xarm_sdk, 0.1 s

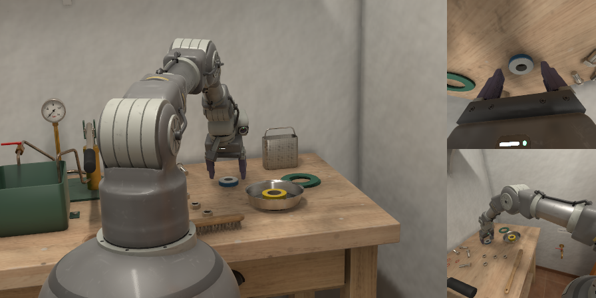R 714 296 37, 36 16 -92, -40 92 0, 78. Camera -741 -690 609, 79 54 -27, 56 -83 -4
arm.set_servo_cartesian([714.5, 296.1, 36.9, -179.9, 22.9, -156.2])
arm.set_gripper_position(703)

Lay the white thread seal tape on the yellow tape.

arm.set_servo_cartesian([721.3, 297.7, 21.4, -179.9, 23.0, -156.2])
